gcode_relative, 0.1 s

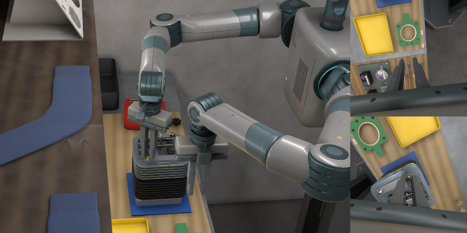R 588 52 235, 0 1 -100, 81 -58 -1, 16. L 496 337 340, 0 0 -100, -100 0 0, 22. Base. Camera 796 1455 1394, -16 -80 -58, -99 15 6

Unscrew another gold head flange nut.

T1 G91 G1 X-0.2 Y0.4 Z0.2 A0.0 B0.2 C12.0 S0.1
